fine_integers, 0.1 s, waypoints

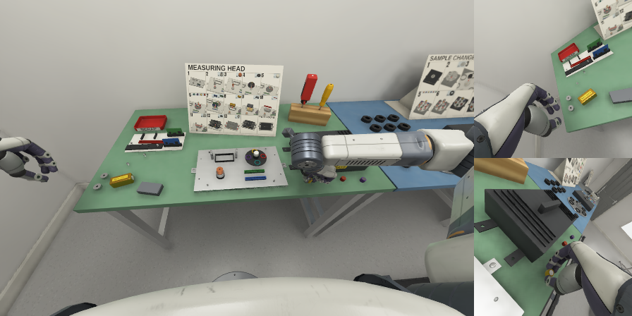R 419 -291 38, 0 0 -100, 26 -97 0, 11, tips 15 33 124, 24 59 125, 6 59 126, -10 40 62, -21 39 56. L 395 455 189, 0 1 -100, -98 -21 0, 12, tips 15 -33 124, 24 -61 126, 6 -61 125, -10 -40 66, -22 -39 60. Base. Head -5 49. Camera 128 -6 511, 65 -5 -76, -8 -100 0
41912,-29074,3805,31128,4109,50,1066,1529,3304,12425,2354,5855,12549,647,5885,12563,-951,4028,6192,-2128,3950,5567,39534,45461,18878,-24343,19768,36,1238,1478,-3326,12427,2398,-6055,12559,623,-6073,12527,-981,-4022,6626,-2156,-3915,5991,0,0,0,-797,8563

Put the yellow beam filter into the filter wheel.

41811,-29068,5205,31113,4110,38,0,1520,3795,12266,2299,5648,12501,629,5582,12373,-953,4086,6113,-2110,4018,5485,39532,45388,18796,-24348,19770,26,1189,1484,-3305,12431,2360,-6105,12535,624,-6069,12482,-995,-4011,6579,-2090,-3944,5948,0,1,0,-797,8562
